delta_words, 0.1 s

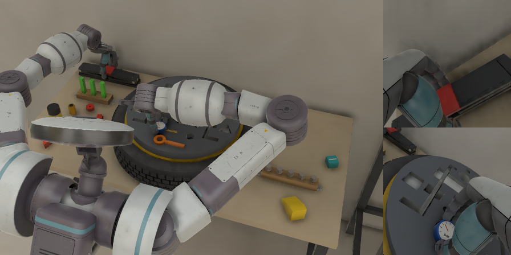R -121 1176 1228, 1 100 0, 29 0 96, 40, tips 21 26 153, 29 86 155, 5 87 155. L -386 1311 1729, -5 99 -13, -32 -14 -94, 69, tips 21 -13 153, 30 -103 155, 5 -103 155. Base. Camera 1359, 0 70 72, 100 0 0

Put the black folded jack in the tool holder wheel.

R right 0 tipaway 0 close 15t499531491i500480495m500489497 L up 1 away 1 tipnear 2 tipleft 1t500501500i500500500 B500500500
